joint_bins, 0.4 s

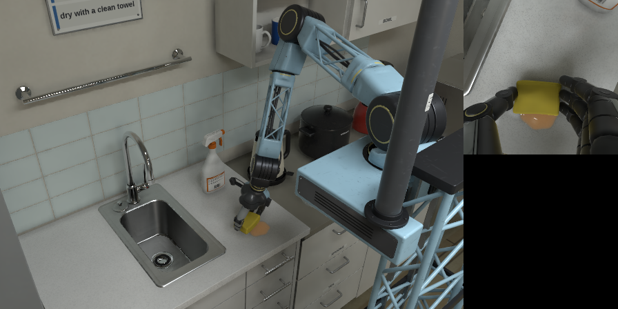R joints 17 76 24 124 28 -40 29, 545 79 949, 29 3 -96, 35 -93 8, 79, tips 0 -55 176, 30 43 178, 0 47 178, -30 47 178. Torso joints 905. Camera -418 879 2040, 67 -51 -55, -61 -80 0

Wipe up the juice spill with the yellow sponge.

133 137 128 143 116 108 133 107 128 128 128 128 128 128 128 128 128 128 128 128 128
